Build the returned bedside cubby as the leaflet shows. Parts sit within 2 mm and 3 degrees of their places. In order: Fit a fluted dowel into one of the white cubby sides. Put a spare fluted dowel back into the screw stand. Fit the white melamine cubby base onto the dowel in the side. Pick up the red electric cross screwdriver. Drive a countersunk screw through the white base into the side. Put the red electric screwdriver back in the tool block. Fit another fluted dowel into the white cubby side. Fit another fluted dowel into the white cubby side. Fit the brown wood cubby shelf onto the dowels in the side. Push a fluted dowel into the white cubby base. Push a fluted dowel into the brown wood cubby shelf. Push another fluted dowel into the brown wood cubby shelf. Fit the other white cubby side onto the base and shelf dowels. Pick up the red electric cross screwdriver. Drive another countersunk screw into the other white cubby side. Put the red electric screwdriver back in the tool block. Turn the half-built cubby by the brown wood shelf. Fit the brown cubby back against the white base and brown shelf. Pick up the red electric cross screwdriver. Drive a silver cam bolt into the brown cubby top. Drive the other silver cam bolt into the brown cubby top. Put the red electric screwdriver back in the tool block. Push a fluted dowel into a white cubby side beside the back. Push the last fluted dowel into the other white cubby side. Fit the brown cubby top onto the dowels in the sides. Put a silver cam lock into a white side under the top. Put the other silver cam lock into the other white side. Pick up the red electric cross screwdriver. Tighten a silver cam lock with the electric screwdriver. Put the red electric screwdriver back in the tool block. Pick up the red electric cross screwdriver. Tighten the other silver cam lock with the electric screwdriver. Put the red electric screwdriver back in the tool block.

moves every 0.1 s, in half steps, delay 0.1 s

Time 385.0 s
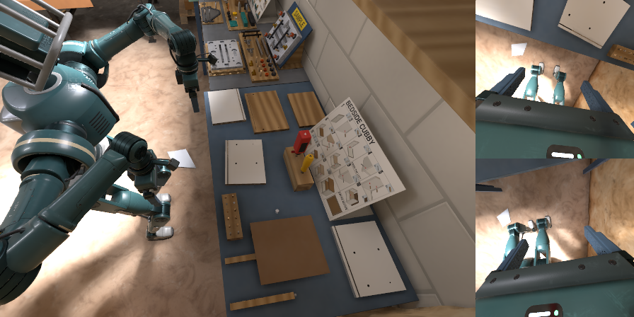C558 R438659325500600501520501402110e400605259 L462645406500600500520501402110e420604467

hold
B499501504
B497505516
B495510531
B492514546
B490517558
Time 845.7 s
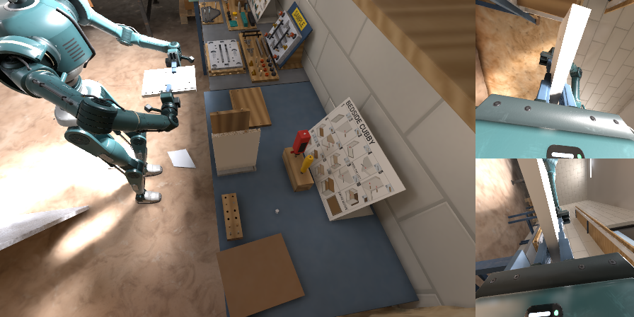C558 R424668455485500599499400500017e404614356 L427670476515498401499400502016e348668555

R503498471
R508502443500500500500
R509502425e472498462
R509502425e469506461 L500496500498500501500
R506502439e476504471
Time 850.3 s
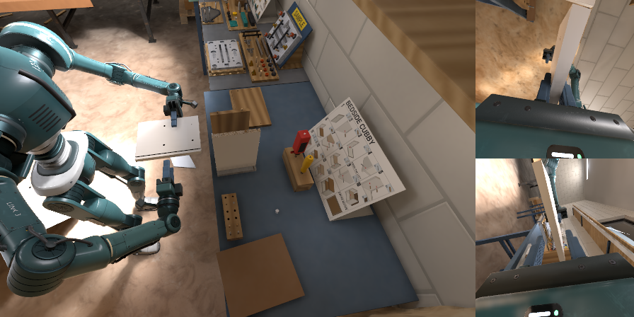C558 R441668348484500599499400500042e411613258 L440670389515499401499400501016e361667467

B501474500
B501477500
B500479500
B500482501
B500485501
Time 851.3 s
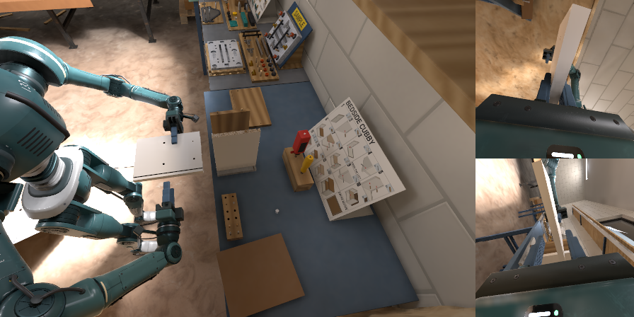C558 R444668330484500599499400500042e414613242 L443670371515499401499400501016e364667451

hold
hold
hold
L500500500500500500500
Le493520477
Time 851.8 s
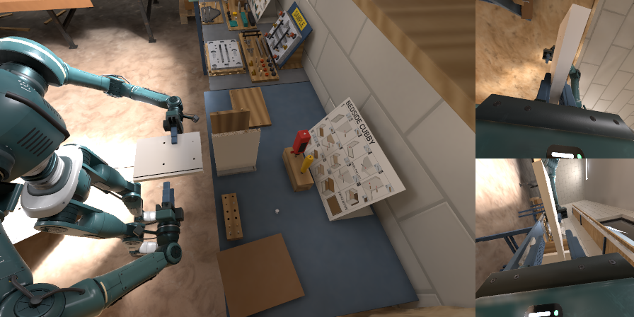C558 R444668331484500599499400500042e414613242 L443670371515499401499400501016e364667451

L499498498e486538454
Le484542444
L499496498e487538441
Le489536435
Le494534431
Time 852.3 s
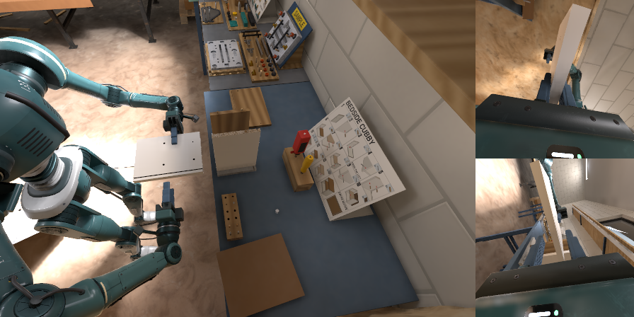C558 R444668331484500599499400500042e414613242 L443671371515500401499400500016e360676437

Le497530428
L499496498497500499500e501524426
L499496498e504516434
L500490500496500501500e503508460
L501478502
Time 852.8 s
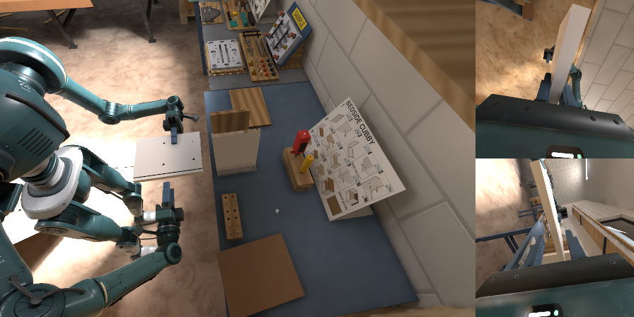C558 R444668331484500599499400500042e414613242 L443670371515500401499400500016e361682421

L504454505494500502500
L506428510493500503500
L507406512491500504500
L509396516490500506500
L513398523486500508500
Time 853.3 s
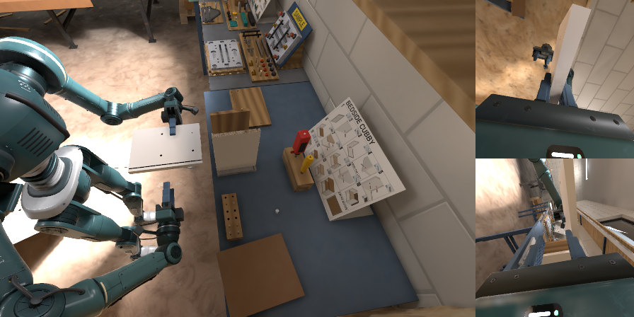C558 R444668331484500599499400500042e414613242 L444651374515495401503400505016e366679423

L520408533483500511500
L527432547476500516500
L536454563468500521500
L544472577463500526500
L549484586460500529500
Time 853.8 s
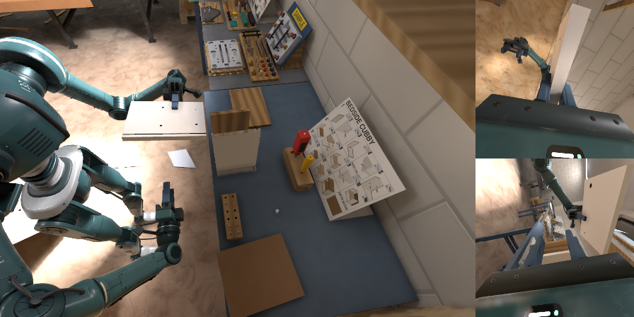C558 R444668331484500599499400500042e414613242 L451635387517478404517405525016e375674426

L553490589458498530500
L550490583460498529500
L544484568460498529500
L539480549458500530500
L530474522458500530500
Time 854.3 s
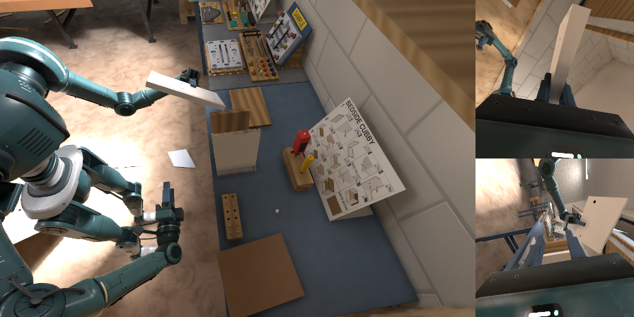C558 R444668331484500599499400500042e414613242 L465631409528447420542432560016e380670426

L524468501459500531500
L517466489461500531500
L515464483460500529500
L515466483459500527500
L515468483459500527500
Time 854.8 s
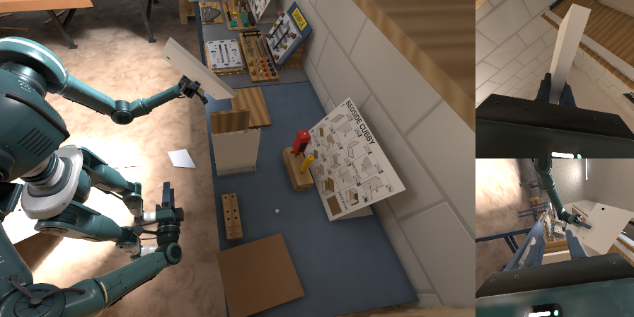C558 R444668331484500599499400500042e414613242 L471623408547431444556474579016e376676414

L515472483459500527500
L515474483460502529500
L516480485460502529500e480510465
L516486485461500526500
L515492483461500526500
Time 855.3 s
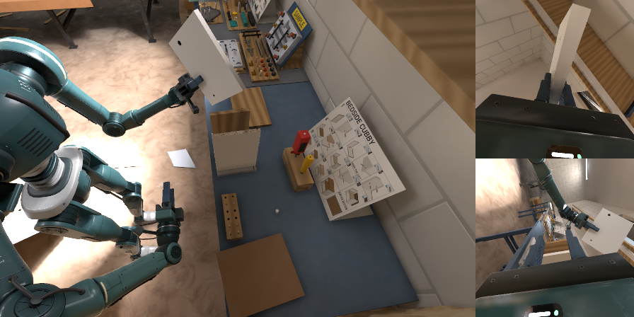C558 R444668331484500599499400500042e414613242 L475618404567431472556522580016e370679402

L517492483462500528500e483506483
L517494483462500528500e487506499
L516496485462500528500e491504510
L515502483461502526500
L515508483461502526500
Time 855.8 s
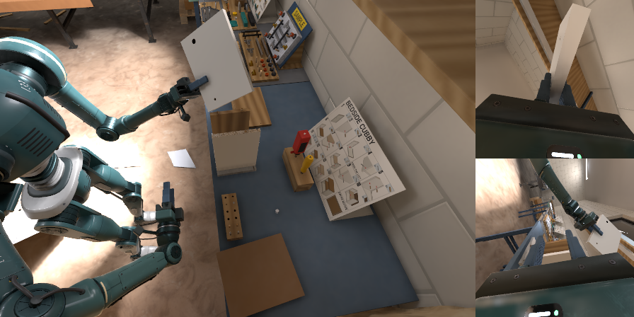C558 R444668331484500599499400500042e414613242 L480617400583445494545561566016e367681402

L515520483462500528500
L513532484464500527500
L512542482463500526500
L514544481465500525500
L513546480463502526500e507496486
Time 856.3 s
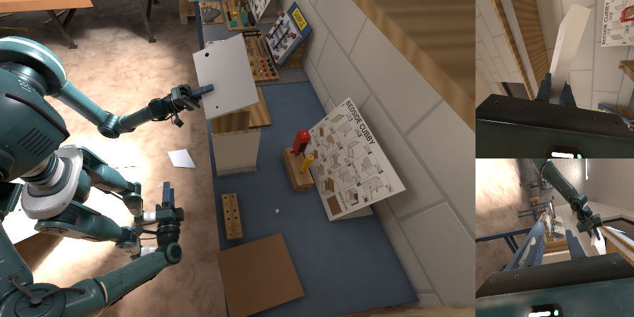C558 R444668331484500599499400500042e414613242 L484627395596473512521592533016e368680401

L512548480463502526500e511496496
L511548485467500524500e512496497
L509546486473500519500e509496496
L504544490481500512500e502498506
L501542493490500506500e496502512
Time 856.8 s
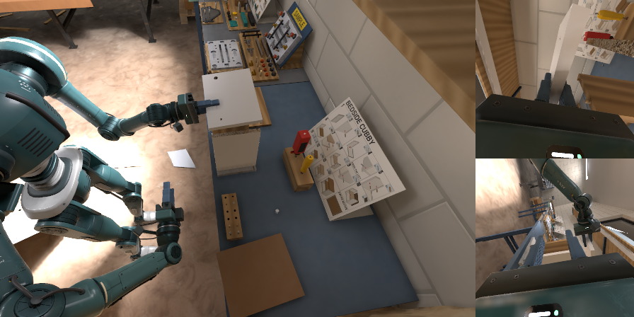C558 R444668331484500599499400500042e414613242 L487641391599499516501600504016e370679400

L501532497496500501500e493504509
L500524500
L500510500
L498500501502500499500
hold
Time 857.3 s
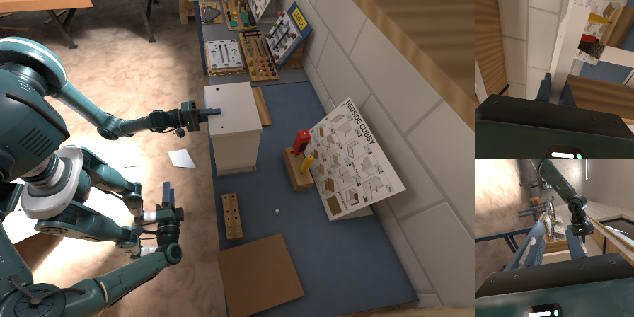C558 R444668331484500599499400500042e414613242 L487647391599501516499600502016e369680401

L500496500
hold
hold
L500500500499500498500
L500502500
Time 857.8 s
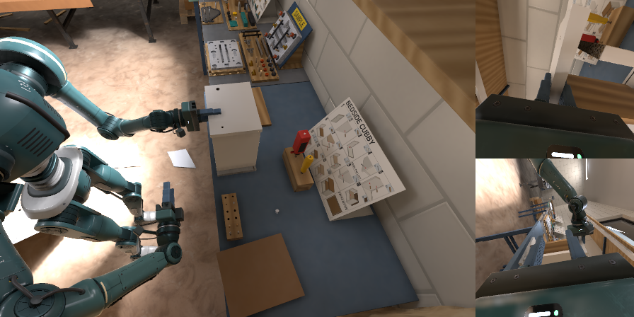C558 R444668331484500599499400500042e414613242 L487647391599501516498600502016e369680401

L503508501497498497500
L503512503
L503512503497500497500
L501508504
L501508502
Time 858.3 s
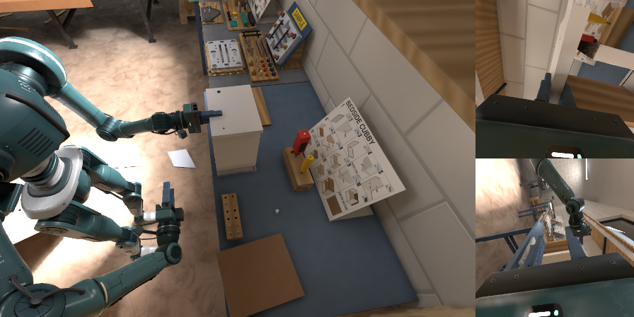C558 R444668331484500599499400500042e414613242 L488650391599501517499600498016e368680400

L500504500
hold
L498498501
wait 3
L500500500e502500506
L500504500e502500510
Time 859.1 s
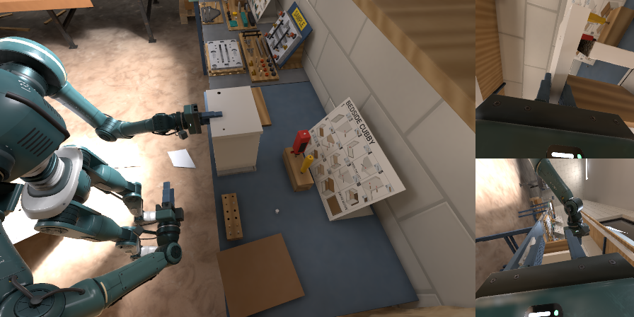C558 R444668331484500599499400500042e414613242 L488651391599501517499600498016e367680400

L500508500e499500507
L499510498e496502501
L497514499
L497518499
hold
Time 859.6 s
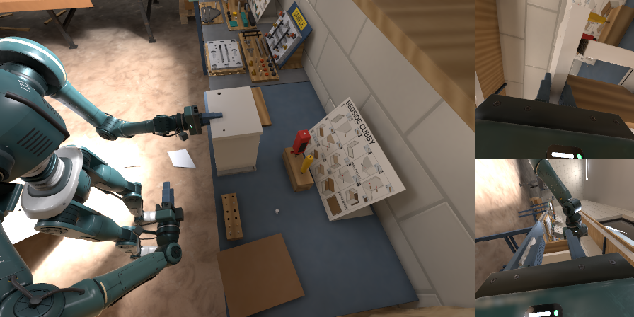C558 R444668331484500599499400500042e414613242 L488652391599499516501600500016e367681402

L500520500
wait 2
L498522501
L498524501
L500528500
L500530500
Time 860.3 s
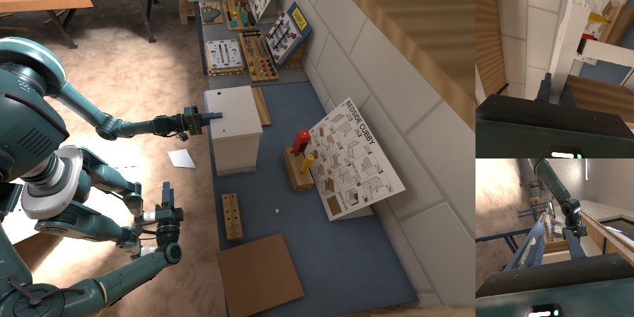C558 R443668330484500599499400500042e414613242 L488652391599498516502600502016e367681401

hold
L500528500
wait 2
L501514497
L501510497
L501506497
